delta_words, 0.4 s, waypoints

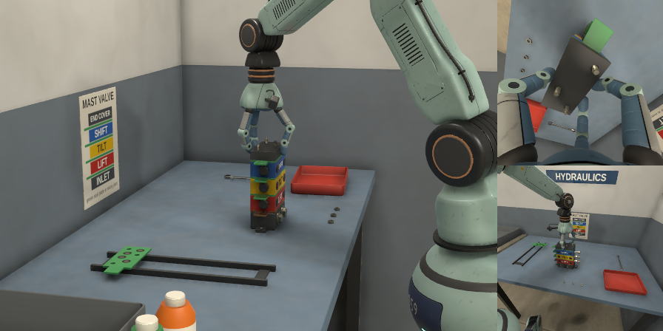R 29 331 1659, 0 100 -1, -97 1 23, 50, tips 0 -49 146, 18 17 142, -18 17 142. Base. Camera 505, 0 22 98, 100 0 0

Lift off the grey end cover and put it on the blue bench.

R up 6 tipaway 0 close 16t500529493i490478493m509479494 B500500500
